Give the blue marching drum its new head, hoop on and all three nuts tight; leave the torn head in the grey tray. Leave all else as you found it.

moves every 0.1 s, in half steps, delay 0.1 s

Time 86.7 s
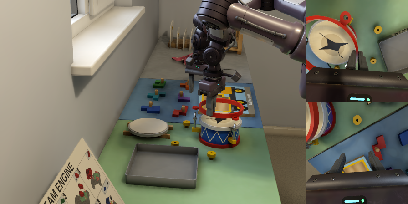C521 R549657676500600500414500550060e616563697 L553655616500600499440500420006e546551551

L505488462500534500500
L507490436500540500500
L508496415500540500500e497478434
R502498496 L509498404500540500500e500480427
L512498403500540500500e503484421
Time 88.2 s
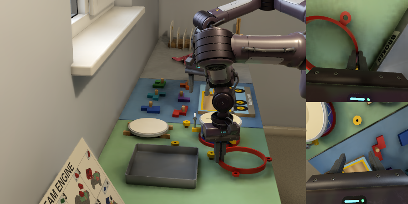C521 R549657676500600500414500550060e616562697 L557681577500600500401500486006e540569518

L503516499
hold
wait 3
L502498501
hold
hold
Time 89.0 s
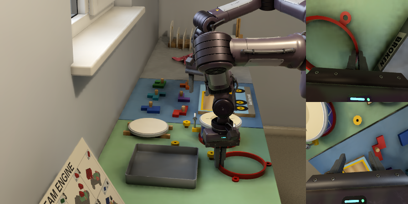C521 R549657676500600500414500550060e616562697 L557685577500600500401500486006e540572519

L500500500
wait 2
L503498499500500500540
L503498499500500500540
L503498499500500500540
L501498498500500500540
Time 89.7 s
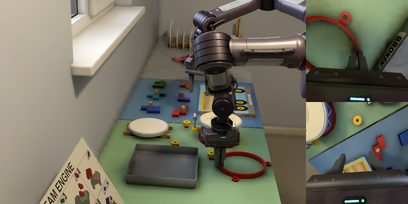C521 R549657676500600500414500550060e616562697 L557685577500600500401500486006e540572519

L501500498500500500540
L500500500500500500530
hold
L503498499
hold
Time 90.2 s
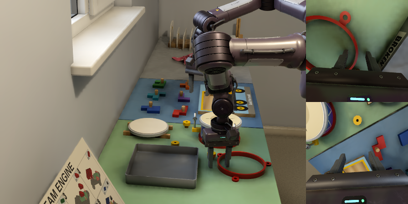C521 R549657676500600500414500550060e616562697 L557685577500600500401500486046e540572519

hold
R511498496500502500500 L502490501
R527498495500506500500 L501474503
R544496493500508500500 L504456515500482500500
R557496493500508500500 L509442536500448500500
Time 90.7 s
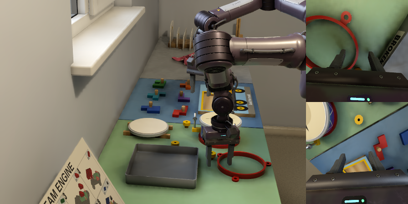C521 R551657675500600500415500552060e617563698 L557682578500600500401500486060e540571519

R562496492500508500500 L510436556499424502500
R562496492500508500500 L510438570499418502500
R561498490500508500500e538494514 L513444578500416500500e497488565
R561498490500508500500e537482511 L515452583500416500500e502478577
R563496489500508500500e539488512 L514462585500416500500e509474585
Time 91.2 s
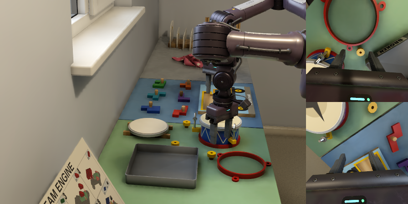C521 R567656673500600500419500559060e629563704 L559666594500600500430500429060e539567530

R563496489500510500500 L514472589500416500500e514470589
R563498489501510498500 L517480593500416500500e519484592
R561496490501508498500 L517486593502416501500e526486591
R561496490500508500500 L516490590502418501500e529498586
R560496487500508500500 L513490587502418501500e534498581
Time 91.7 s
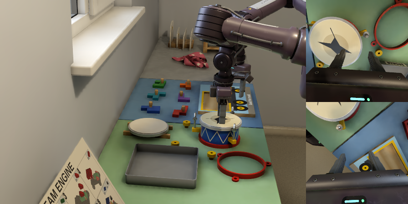C521 R584656671500600501424500565060e642562708 L563659619500600499502499400060e544561554

R557496488498508499500 L513490573500416500500e530504566
R549496491498508499500 L509492554500416500500e524506547
R533498492501506498500 L505496531502436501500e518498531
L501498512502470501500e509494513
hold
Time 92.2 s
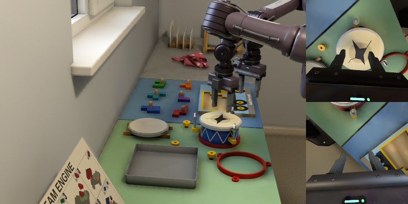C521 R598655669500600500429500571060e653564710 L566657637500600500570500428060e551560570

R501498498500500500500 L500498496
hold
hold
hold
hold
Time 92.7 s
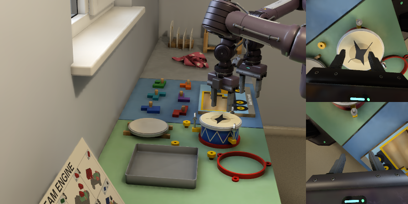C521 R598655669500600500429500571060e654564710 L566657637500600500570500429060e551560570

L500500496
hold
hold
hold
B500500505
B500500518
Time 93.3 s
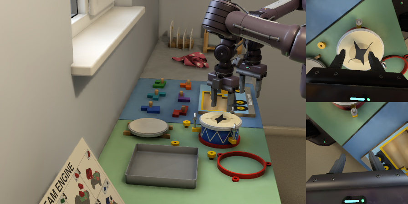C521 R598655669500600500429500571060e654564710 L566657637500600500570500429060e551560570

B500500536
B500500551
B500500559
B500500559
B499500552
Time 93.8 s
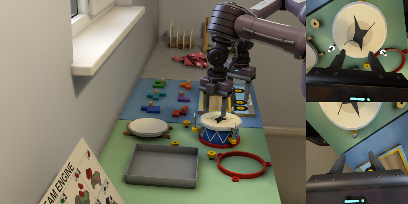C521 R581655657500600500417500556060e628564708 L556658619500600500583500444060e554560551

B499500539
B500500520
hold
hold
R501500498
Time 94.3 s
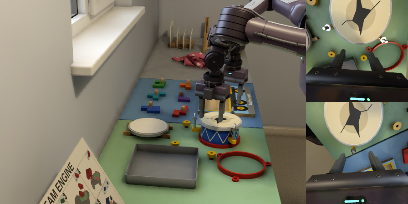C521 R576655651500600500413500550060e619564706 L553657612500600500586500450060e557560543

hold
hold
hold
hold
R503502499 L503500499
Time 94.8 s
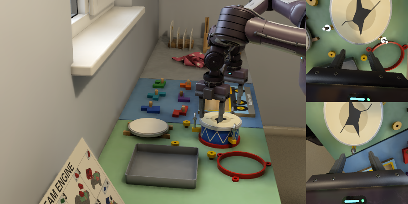C521 R576655651500600500413500550060e619564706 L553657612500600500586500450060e556560544

R503518499 L504514497
R504534497 L504528496500498500500
R502540496500498500500 L504534496
R504540497 L504532497
R502534496 L503528499
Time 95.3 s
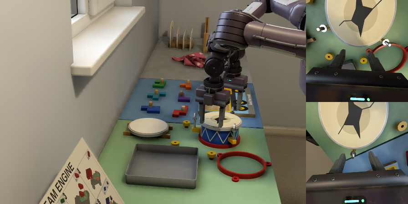C521 R576663651500600500413500549060e617566705 L554664612500600500587500451060e556564544

R501524494 L504524500
R500514491 L506516505
R496506489 L507506508
R495500488 L507500508
R495498488 L508498506
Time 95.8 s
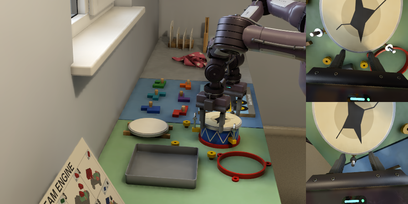C521 R575668650500600500413500549060e614568704 L555668614500600500587500451060e556567546

R497492492 L507494504
R497484492 L506486505
R499474493 L504474504
R500464491 L506462505
R500452491e510480503 L506452505
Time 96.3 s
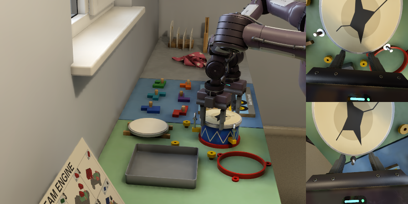C521 R575665649501600501413500550060e613567704 L555665614500600499587499451060e557566547

R499448493e511478501 L504448504
R499466493 L504466504
R499486493 L504486504
hold
hold
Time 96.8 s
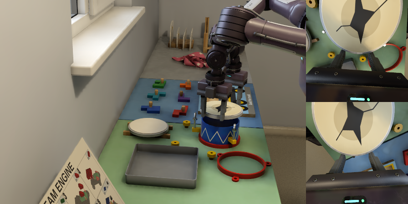C521 R575657649501600501413500550060e615564704 L555657614500600499587500451060e557561546

hold
R486496480499494502500 L498496490503496499500
R469496467497488501500 L486496473503490499500
R451496451497486501500 L471496455503488499500
R439496439499486502500 L459496444503490499500e490492448
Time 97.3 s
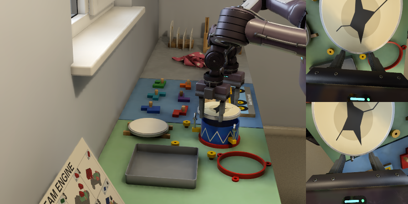C521 R571657646501600501411500546060e611563702 L552657610500600499589500455060e556561542

R433498432499488502500 L453498437503490499500e492492445
R433498429497488501500 L452498434503488499500e493496441
R433500429496486503500 L451500436503488499500e495500442
R433502429496486503500 L451504436503490499500e497502447
R433508427497488501500 L451508436503490499500
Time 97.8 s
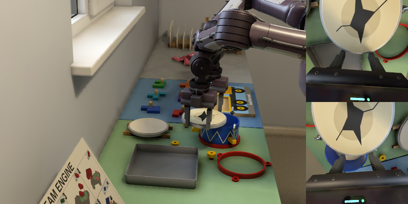C521 R553657629501600501407500536060e591560688 L538657591500600499594499465060e554560527

R433512427499488502500 L451512436502490501500
R433516429498488504500e447508422 L451516436502488501500
R433516429496486503500 L452518439503488499500
R434518430497486501500 L452520439503488499500
R435520428497488501500 L452520439502490501500
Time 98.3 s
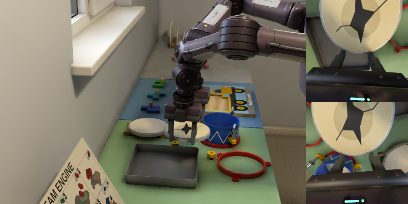C521 R535662612501600501403500525060e576562668 L524662573500600499597499475060e554562514

R435522428496488503500 L452522439502490501500
R436526431496488503500 L455526442502488501500e501514485
R442538438496488503500 L460538449502488501500
R451550447498488504500 L467550459503490499500
R471560463499492502500 L480562477
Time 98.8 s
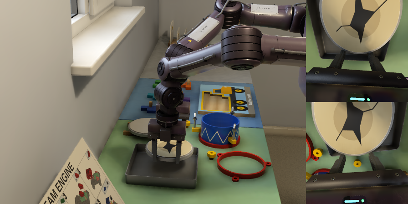C521 R518671596501600501401501515060e568569645 L512671556500600499599500485060e555565506

R488564479 L492564494
R498552490 L500550504
R503536495496498503500 L502534510
R503516495 L503516508
L503504508502500501500
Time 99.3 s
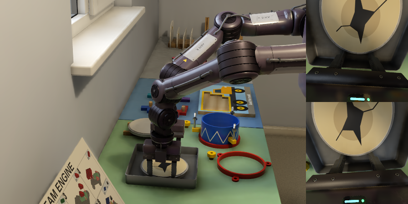C521 R515685594500600502401500513060e567580634 L509685553501600499599499487060e554575508

hold
hold
R504498500 L502500501
R504498504 L502498496
R505488509 L501490494
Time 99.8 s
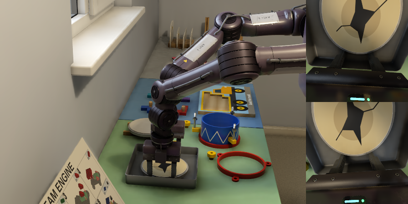C521 R515685593500600501401500513060e567581634 L509685553501600500599499487060e554575508

R505476509e497480505 L501476494
R504460506 L504458497
R503448504 L504448502
R496456512 L498456508e499478511
R489472522500498500500 L489470517500498500500e496484522
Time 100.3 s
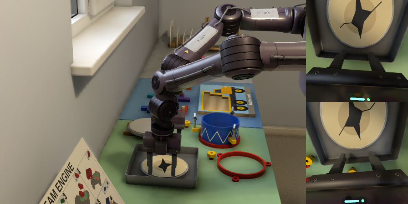C521 R515676595500600500401500513060e567574638 L509676552500600500599500487060e555571505

R474484543500496500500 L478482536500496500500
R462488559 L466486555500496500500
R456490567500498500500 L463490562
R458492566500496500500 L464492560500498500500
R468494551500496500500 L473496547499496502500
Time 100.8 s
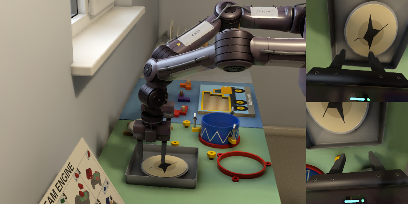C521 R504672610500600500400500509060e567573640 L500672566501600501599499490060e552571522

R481496535 L482496531499496502500
R491496518 L493496514
hold
L503498499
hold
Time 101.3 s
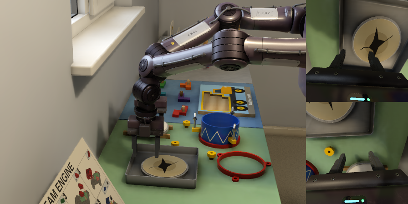C521 R500672615500600500400500508060e567574639 L497672570500600500600500492060e552572528

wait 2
R505500503
R507500504 L504498500
hold
L504498500
hold
